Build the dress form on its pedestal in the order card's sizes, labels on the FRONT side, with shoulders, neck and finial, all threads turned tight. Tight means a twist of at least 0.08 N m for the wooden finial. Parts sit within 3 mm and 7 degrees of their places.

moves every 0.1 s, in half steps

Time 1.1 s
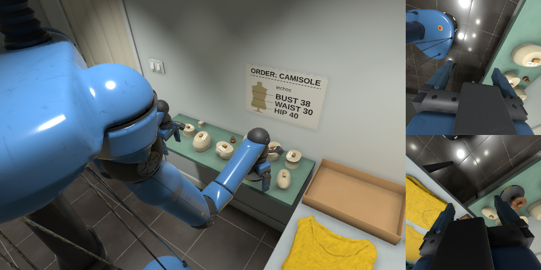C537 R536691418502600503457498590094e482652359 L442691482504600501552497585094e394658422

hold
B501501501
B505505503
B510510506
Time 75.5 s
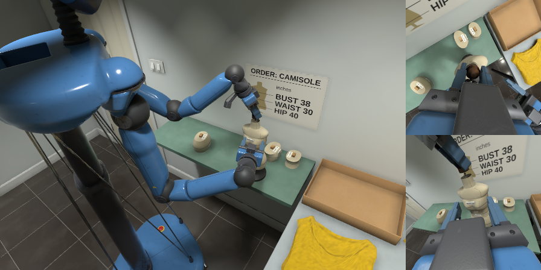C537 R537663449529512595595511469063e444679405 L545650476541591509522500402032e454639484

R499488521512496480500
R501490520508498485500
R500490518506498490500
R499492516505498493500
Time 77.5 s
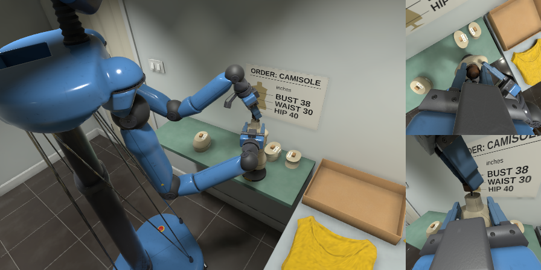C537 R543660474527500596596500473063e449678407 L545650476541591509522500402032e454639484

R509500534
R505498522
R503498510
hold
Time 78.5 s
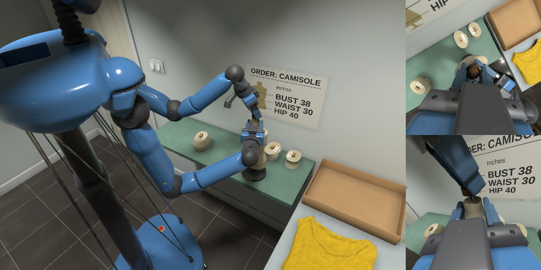C537 R544660478527500596596500473045e451678408 L545650476541591509522500402032e454639484

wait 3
L499500498
L497506499
L497510499
L500510500
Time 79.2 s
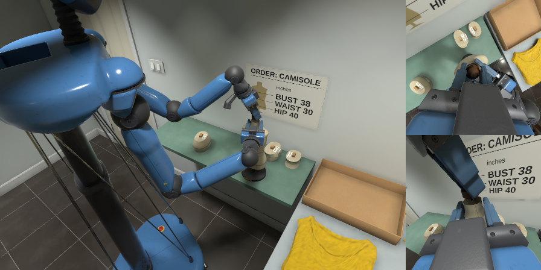C537 R544660478527500596596500473045e451678408 L545651476541591509522500402032e454639484

L500508500
L500510500
L500508500
hold
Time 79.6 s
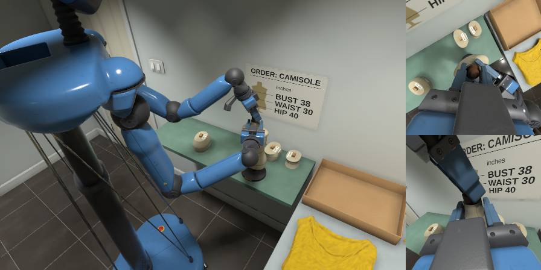C537 R544660478528500596596500472045e451678408 L545653476541591509522500402032e453640484

hold
L500502500500500500514
hold
hold
L500500500
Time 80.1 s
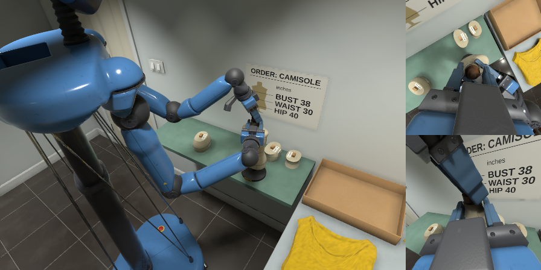C537 R544660478527500596596500473045e451678408 L545653476541591509522500402046e453640484

hold
hold
L497498499497496504500
L497498499492488511500
L498500501490480519500
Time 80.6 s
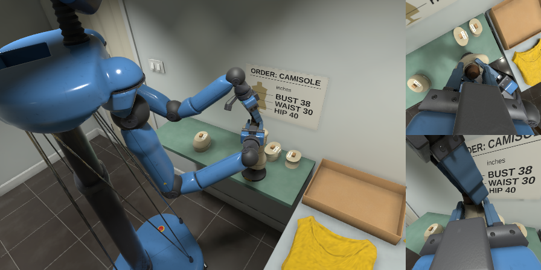C537 R544660478527500596596500473045e451678408 L545653476537592508526498403046e455638484

L497500499489478522500
L497500499489478522500
L497502499489478522500
L497502499490478521500
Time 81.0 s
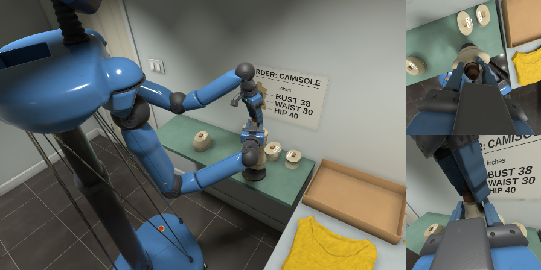C537 R544660478527500596596500473045e451678408 L544654476520598505542495410046e460629485

L497502499491476523500
L497502499493476522500
L496502500495478521500
L496502500495474516500
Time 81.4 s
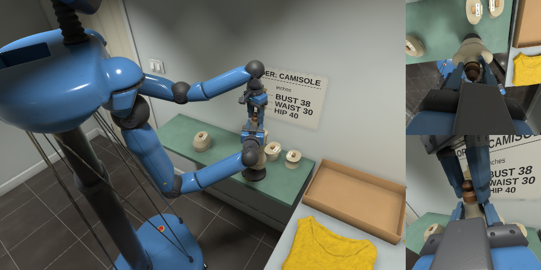C537 R544660478527500596596500473045e451678408 L544655476503600501558499419046e465617486

L498500501497464506500
L500498500498446501500
L499498498500424500500
L500498500500412500500
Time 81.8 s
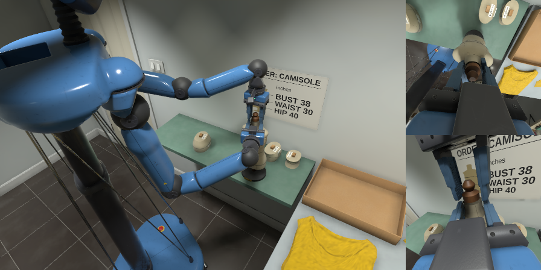C537 R544660478527500596596500473045e451678408 L544655476500600500586500450046e466614486

L500500500500408500500
L500500500500408500500
L499498498500408500500
L499498498500408500500
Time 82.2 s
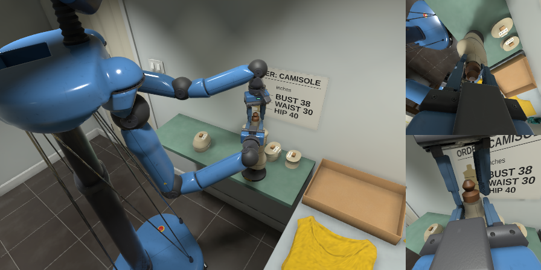C537 R544660478527500596596500473045e451678408 L544655476500600500598500517046e467614486

L500498500502406499500
L500500500502406499500
L500500500500408500500
L500500500500418500500
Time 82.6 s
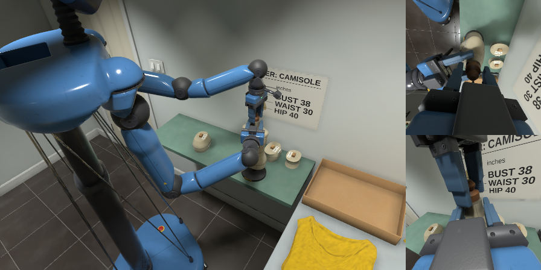C537 R544660478527500596596500473045e451678408 L544655476500600500563500577046e467613486

L500498500500436500500
L497500499500460500500
L498500501
hold
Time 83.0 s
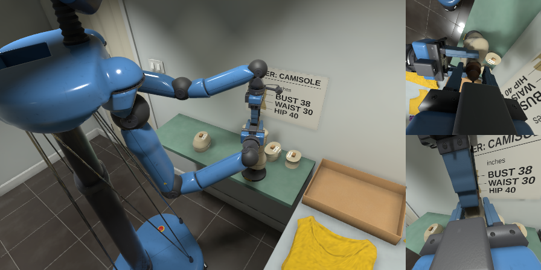C537 R544660478527500596596500473045e451678408 L544655476500600500535500594046e467614486

hold
L500500500500500500474
hold
hold
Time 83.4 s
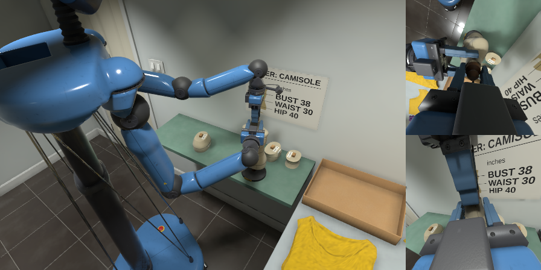C537 R544660478527500596596500473045e451678408 L544655476500600500535500594034e467613486

hold
hold
hold
L500498500500512500500
L500500500500534500500
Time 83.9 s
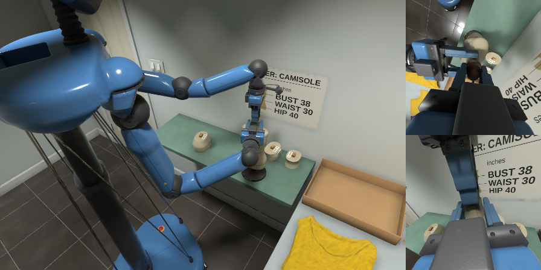C537 R544660478527500596596500473045e451678408 L544655476500600500538500592033e467613486

L500500500500562500500
L498500501499588498500
L498500501499604498500
L500500500500608500500
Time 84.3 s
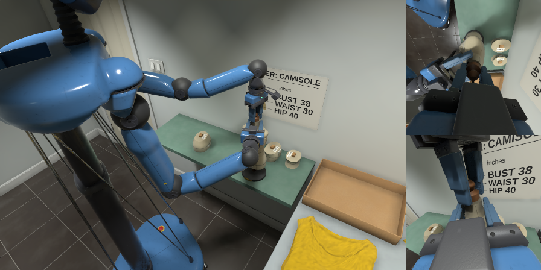C537 R544660479527500596596500473045e451678408 L544655476500600500585500553033e466614486

L500502500500610500500
L500502500500610500500
L501502502500610500500
L501502502500608500500
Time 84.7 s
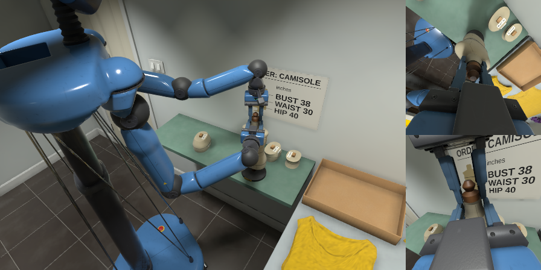C537 R544660479528500596596500472045e451678408 L543655476500600500596500473033e466614486

L503502501500608500500
L503502501500610500500
L503502501499610498500
L503502501499608498500
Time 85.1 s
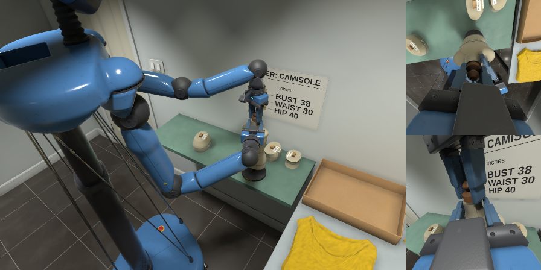C537 R544660478528500596596501472045e451678408 L543655476499600500544500410033e466614486

L503502501501608497500
L502502499501610497500
L504502498500610500500
R498500501499500498500 L504502498500610500500
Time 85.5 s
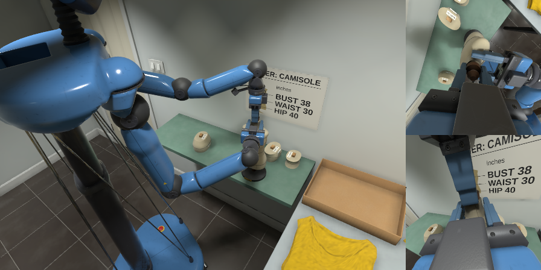C537 R544660478528500596596501472045e451678408 L543655476499600500463500407033e466614486

L504502498499608498500
R496500502 L501502497499608498500
L501502497499610498500
L503502496500610500500
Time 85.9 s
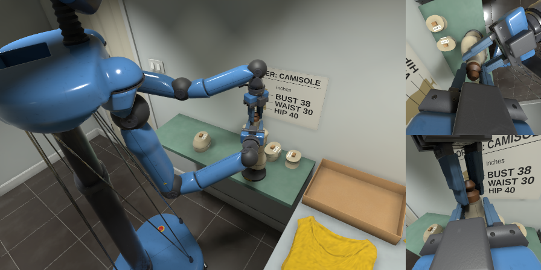C537 R544660478528500596596500472045e451678408 L543655476500600500407500464033e466614486

L503502496500610500500
L503502496499610498500
L501502497499610498500
L501502497500610500500
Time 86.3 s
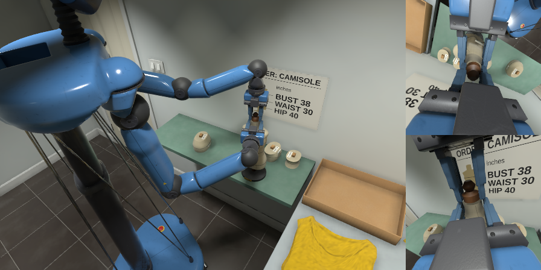C537 R544660478528500596596500472045e451678408 L544655476500600500411500545033e466614486

L501502497500610500500
L500502496500610500500
L498502496500596500510
L499502498500574500509
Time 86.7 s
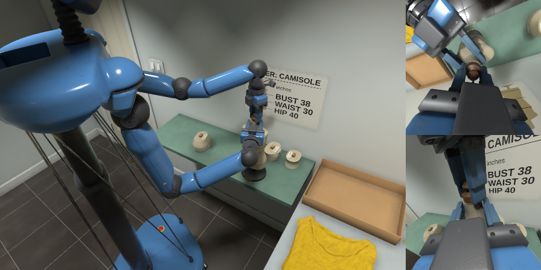C537 R544660478528500596596500472045e451678408 L544655476500600500470500595033e466614486

L499502498500548500500
L499500498500520500500
hold
hold
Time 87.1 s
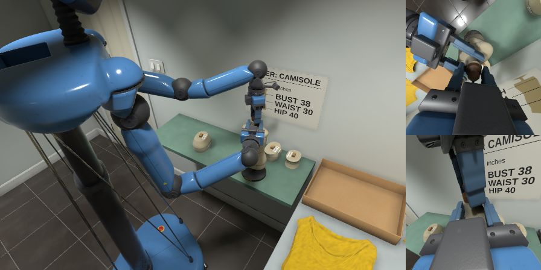C537 R544660479528500596596500472045e451678408 L544655476500600500491500600042e466614486

L500500500
hold
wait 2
L500498500500478500500
L500498500500450500500
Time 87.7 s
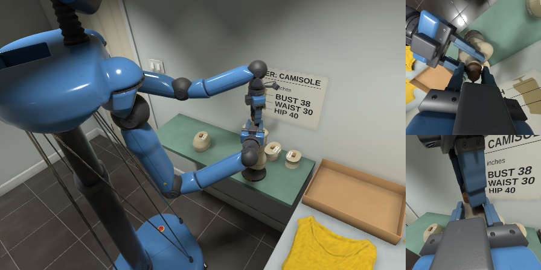C537 R544660479528500596596500472045e451678408 L544655476500600500484500599042e466614486

L498498501500422500500
L498500501500402500500
L500500500500394500500
L500498500500392500500
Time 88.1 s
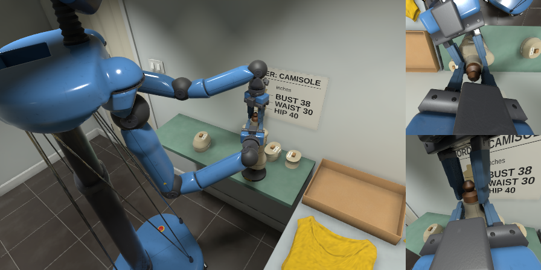C537 R544660479528500596596500472045e451678408 L544655476500600500425500566042e466614486

L500498500500390500500
L500500500500390500500
L498500501500390500500
L497500499500392500500
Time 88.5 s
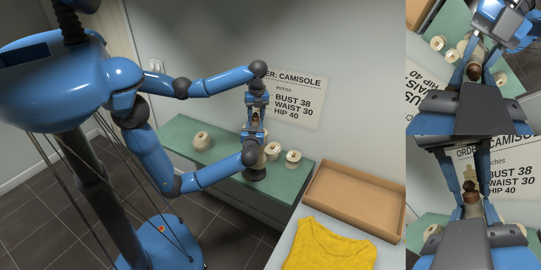C537 R544660479528500596596500472045e451678408 L544655476500600500401500488042e466614486

L500500500500392500500
L500498500500390500500
L500498500500390500500
L500500500500390500500
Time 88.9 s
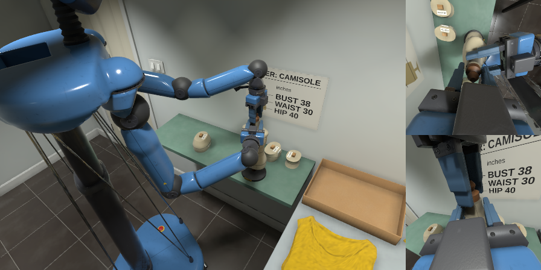C537 R544660479528500596596500472045e451678408 L544655476500600500442500419042e466614486

L500498500500392500500
L498498501500392500500
L497500499500390500500
L500500500500392500500
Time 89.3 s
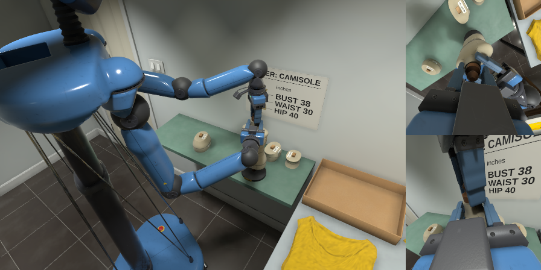C537 R544660479528500596596500472045e451678408 L544655476500600500521500402042e466614486

L500498500500392500500
L500498500500390500500
L500500500500390500500
L500500500500390500500
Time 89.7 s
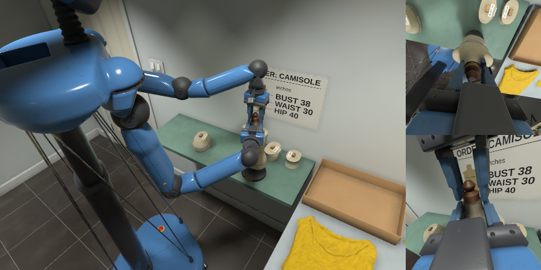C537 R544660479528500596596500472045e451678408 L544655476500600500587500450042e467613486

L498500501500392500500
L498500501500392500500
L500500500500390500500
L500498500500392500500
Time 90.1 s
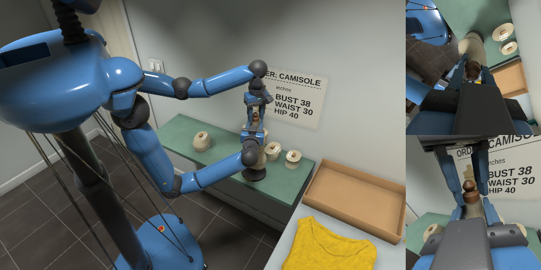C537 R544660479528500596596500472045e451678408 L544655476499600500595501531042e467614486

L500498500502392499500
L500500500502394499478
L499500498500412500500
L499500498500442500500
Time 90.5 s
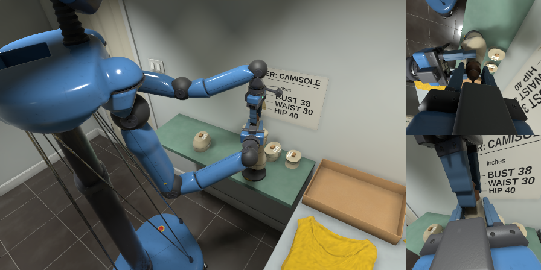C537 R544660479528500596596500472045e451678408 L544655476500600500548500588042e467614486

L500500500500492500500
L500500500500538500500
L500500500500574500500
L500500500500598500500
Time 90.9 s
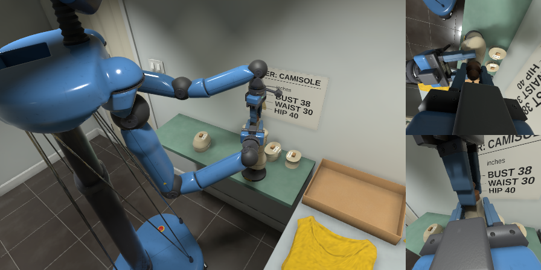C537 R544660479528500596596500472045e451678408 L544655476500600500565500576033e467613486

L500500500499608498500
L500500500499610498500
L501500502500608500500
L501500502500608500500
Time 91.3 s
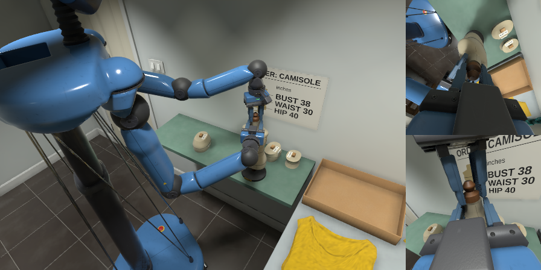C537 R544660479528500596596500472045e451678408 L543655476500600500600500504033e466614486

L501500502500610500500
L503500501500610500500
L503500501500608500500
L503500501499608498500
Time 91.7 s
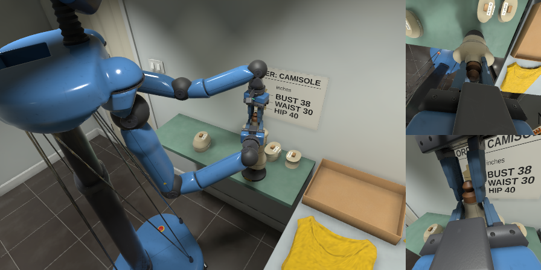C537 R544660479528500596596500472045e451678408 L543655476500600500570501429033e466614486

L503500501499610498500
L503500501500610500500
L504500498500610500500
L504500498500610500500
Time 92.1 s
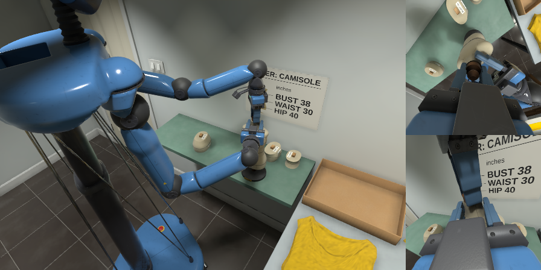C537 R544660478528500596596501472045e451678408 L543655476500600500494500400033e466614486

L504500498499610498500
L504500498499608498500
L502500499500610500500
L503500496500610500500
